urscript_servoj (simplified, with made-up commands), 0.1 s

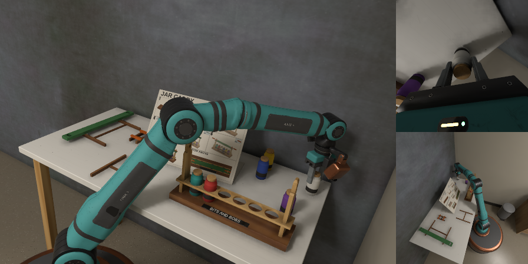R joints 42 30 69 0 81 78, 716 -600 67, 0 -1 -100, 87 -50 0, 43. Camera -428 -718 735, 78 45 -44, 54 -84 10
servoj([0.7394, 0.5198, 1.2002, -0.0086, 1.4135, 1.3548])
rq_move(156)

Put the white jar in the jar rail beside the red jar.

servoj([0.7394, 0.5185, 1.1930, -0.0085, 1.4218, 1.3546])
rq_move(179)
